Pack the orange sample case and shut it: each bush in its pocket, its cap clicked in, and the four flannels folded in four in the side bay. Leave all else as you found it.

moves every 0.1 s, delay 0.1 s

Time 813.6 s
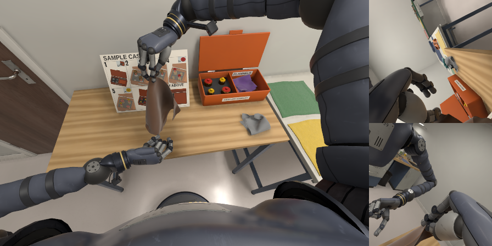C558 R477572336469588465442453433000t514543624i524545624m506551626r490543556l478542550e561521324 L482621308539526588409500541027t515474624i523432626m506431625r490460567l479461560e372584243 E492558

hold
R501500500499499500500
hold
hold
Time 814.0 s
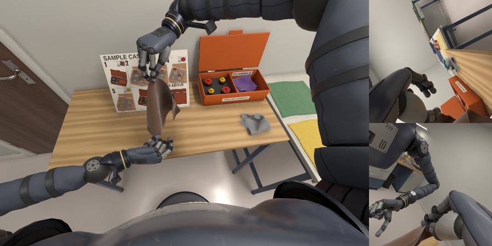C558 R477573336470588463443453433000t514543624i524545624m506551626r490543556l478542550e560522324 L482620308540526588409500541027t515474624i523432626m506431625r490460567l479461560e372584243 E492558

hold
hold
hold
hold
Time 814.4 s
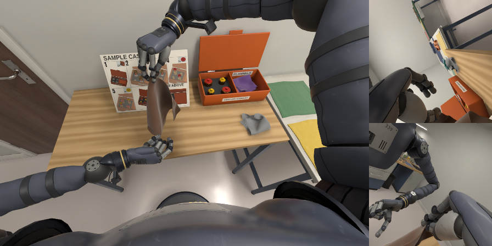C558 R477573336470588463443453433000t514543624i524545624m506551626r490543556l478542550e560522324 L482620308540526588409500541027t515474624i523432626m506431625r490460567l479461560e372584243 E492558

hold
hold
hold
hold
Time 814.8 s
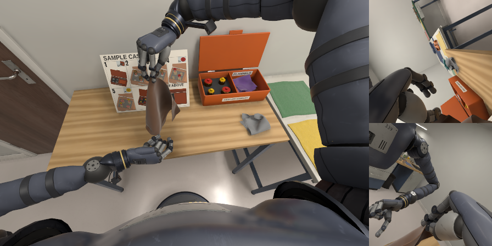C558 R477573336470588463443453433000t514543624i524545624m506551626r490543556l478542550e560522324 L482620308540526588409500541027t515474624i523432626m506431625r490460567l479461560e372584243 E492558

hold
hold
hold
hold
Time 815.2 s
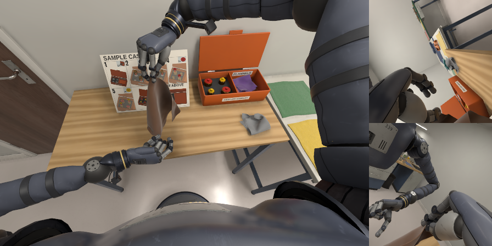C558 R477573336470588463443453433000t514543624i524545624m506551626r490543556l478542550e560522324 L482620308540526588409500541027t515474624i523432626m506431625r490460567l479461560e372584243 E492558

hold
hold
hold
hold
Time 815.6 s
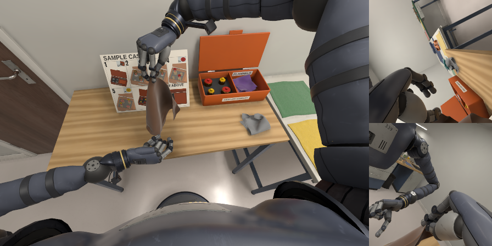C558 R477573336470588463443453433000t514543624i524545624m506551626r490543556l478542550e560522324 L482620308540526588409500541027t515474624i523432626m506431625r490460567l479461560e372584243 E492558

hold
hold
hold
hold
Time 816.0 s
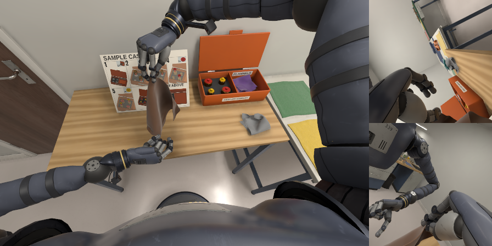C558 R477573336470588463443453433000t514543624i524545624m506551626r490543556l478542550e560522324 L482620308540526588409500541027t515474624i523432626m506431625r490460567l479461560e372584243 E492558

hold
hold
hold
hold
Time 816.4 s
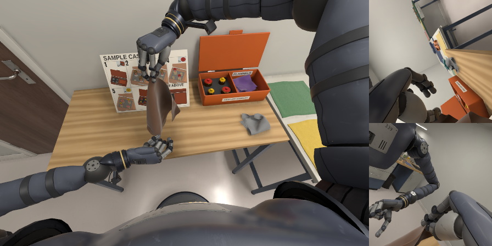C558 R477573336470588463443453433000t514543624i524545624m506551626r490543556l478542550e560522324 L482620308540526588409500541027t515474624i523432626m506431625r490460567l479461560e372584243 E492558

hold
hold
L504496505499496500500
L508491510499492500500
L512487516498489501500
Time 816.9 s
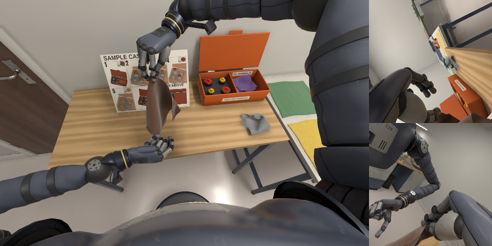C558 R477573336470588463443453433000t514543624i524545624m506551626r490543556l478542550e560522324 L483619310535527590407500536027t515474624i523432626m506431625r490460567l479461560e373583249 E492558

L514486518498487501500
L515485519498486501500
L514487518497487501500
L510491517498490501500e517502530
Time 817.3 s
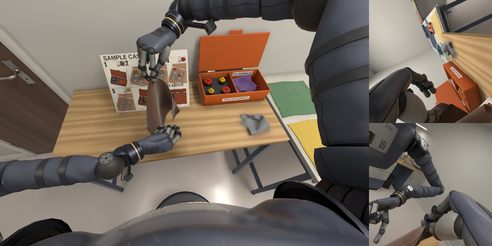C558 R477573336470588463443453433000t514543624i524545624m506551626r490543556l478542550e560522324 L488613318517530594402500517027t515474624i523432626m506431625r490460567l479461560e379583265 E492558

L507497517499494501500
L504501517
L502504517500499500500
L502504516
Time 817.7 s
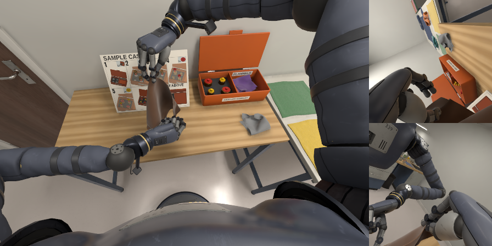C558 R477573336470588463443453433000t514543624i524545624m506551626r490543556l478542550e560522324 L490613326511531594401499512027t515474624i523432626m506431625r490460567l479461560e383583272 E492558

L502504514
L501503508
hold
hold
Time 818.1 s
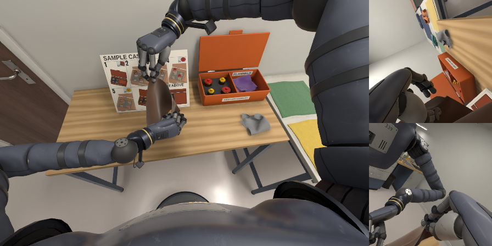C558 R477573336470588463443453433000t514543624i524545624m506551626r490543556l478542550e560522324 L491614330511531594401499512027t515474624i523432626m506431625r490460567l479461560e384584273 E492558

hold
hold
hold
hold
hold
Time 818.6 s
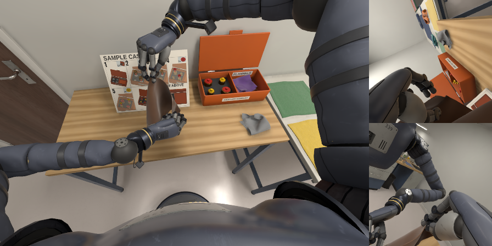C558 R477573336470588463443453433000t514543624i524545624m506551626r490543556l478542550e560522324 L491614329511531594401499512027t515474624i523432626m506431625r490460567l479461560e384584273 E492558

hold
Lt500496500i500505500m500504500
Lt500495500i500506500m500505500
Li500506500m500505500
Lt500496500i500506500m500505500
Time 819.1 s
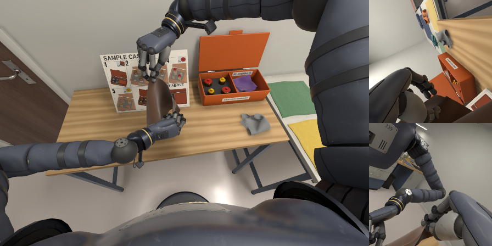C558 R477573336470588463443453433000t514543624i524545624m506551626r490543556l478542550e560522324 L491614329511531594401499512018t515470624i524437626m506436625r490460567l479461560e384584273 E492558

Lt500496500i500506500m500505500
Lt500496500i500506500m500505500
Lt499496500i500507500m500506500
Lt499496500i500507500m500505500
